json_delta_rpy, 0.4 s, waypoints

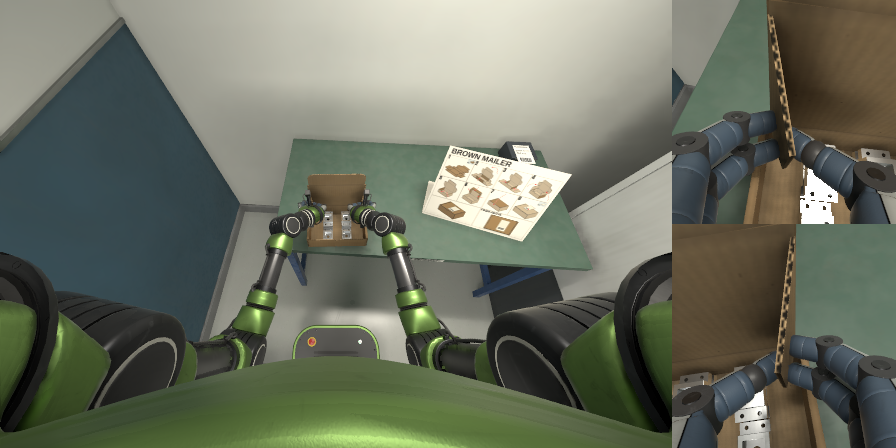R 598 -95 150, 75 -4 -66, -5 -100 0, 0, tips 0 -6 141, 12 10 143, -12 8 144. L 598 90 148, 75 4 -66, 6 -100 0, 0, tips 0 5 141, 12 -12 144, -12 -8 144. Base. Head 0 62. Camera 95 1 937, 47 0 -88, 0 -100 0

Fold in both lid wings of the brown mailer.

{"right": {"position": {"x": -22.7, "y": -3.4, "z": -26.4}, "rotation": {"roll": -0.5, "pitch": -11.9, "yaw": 12.5}, "thumb": {"thumb_x": 0.0, "thumb_y": 17.6, "thumb_z": -10.4}, "index": {"index_x": 0.0, "index_y": -20.8, "index_z": -9.4}, "middle": {"middle_x": 0.0, "middle_y": -15.0, "middle_z": -7.1}}, "left": {"position": {"x": -24.7, "y": 1.4, "z": -26.4}, "rotation": {"roll": 0.5, "pitch": -11.5, "yaw": -12.4}, "thumb": {"thumb_x": 0.0, "thumb_y": -17.3, "thumb_z": -10.3}, "index": {"index_x": 0.0, "index_y": 24.0, "index_z": -11.0}, "middle": {"middle_x": 0.0, "middle_y": 13.7, "middle_z": -6.5}}}
